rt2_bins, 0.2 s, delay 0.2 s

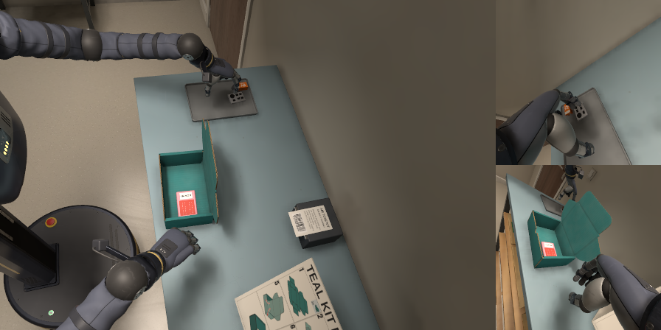R 435 -260 997, 16 4 -99, 74 66 14, 21, tips 15 29 125, 21 65 126, 4 65 126, -12 66 122, -27 68 109. L 664 255 962, -1 -1 -100, -99 -12 1, 78, tips 15 0 124, 24 -93 125, 7 -94 125, -10 -40 66, -21 -39 60. Camera 429 -511 1873, 24 45 -86, 96 -25 14

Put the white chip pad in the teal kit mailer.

0 128 128 128 128 128 128 196 128 128 128 128 128 128 128 128 128 128 128 128 128 128 128 148 142 124 129 129 129 48 128 128 128 128 128 128 128 128 128 128 128 128 128 128 128
